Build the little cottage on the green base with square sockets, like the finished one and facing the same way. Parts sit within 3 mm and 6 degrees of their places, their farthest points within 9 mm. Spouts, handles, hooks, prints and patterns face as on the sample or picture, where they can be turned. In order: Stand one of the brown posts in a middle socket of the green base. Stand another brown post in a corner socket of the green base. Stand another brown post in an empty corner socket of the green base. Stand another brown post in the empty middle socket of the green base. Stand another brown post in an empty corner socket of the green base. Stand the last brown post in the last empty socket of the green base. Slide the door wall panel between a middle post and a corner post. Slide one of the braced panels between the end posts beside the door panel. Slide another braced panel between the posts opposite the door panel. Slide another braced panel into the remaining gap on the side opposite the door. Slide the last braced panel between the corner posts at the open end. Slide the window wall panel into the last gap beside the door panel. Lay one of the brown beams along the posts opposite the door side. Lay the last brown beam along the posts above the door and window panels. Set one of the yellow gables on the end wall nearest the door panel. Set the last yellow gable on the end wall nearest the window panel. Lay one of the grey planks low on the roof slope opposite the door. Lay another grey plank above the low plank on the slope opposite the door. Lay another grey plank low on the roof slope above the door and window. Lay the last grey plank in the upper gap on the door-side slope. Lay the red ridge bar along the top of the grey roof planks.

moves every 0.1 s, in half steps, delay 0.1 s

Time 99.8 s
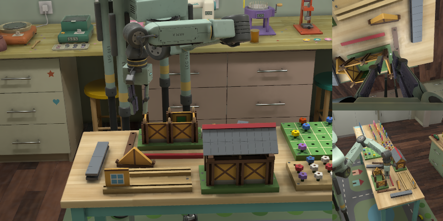C524 R473673626500600501405500531027e555620663

R485504438499538502500
R484504435497538500500
R486504436498538499500
R485502438498538499500
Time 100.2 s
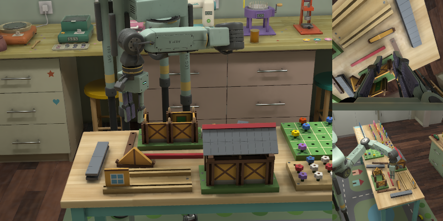C524 R470674613500600501417499556028e549624656

R485502438499538502500
R484504435499538502500
R484504435498538499500
R485502438498536499500
